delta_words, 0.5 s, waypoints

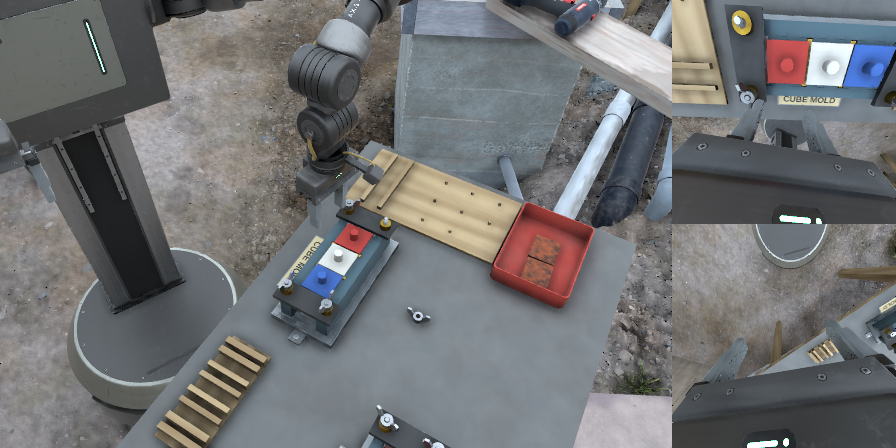R -452 579 512, 0 100 0, 85 0 53, 110. L -9 768 679, 0 100 0, -66 0 -75, 55. Base. Camera 1716, 1 76 64, 100 -1 0

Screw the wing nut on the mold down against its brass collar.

R away 1 tipaway 0 L right 28 down 1 away 21 tipaway 0 open 1 B500500500
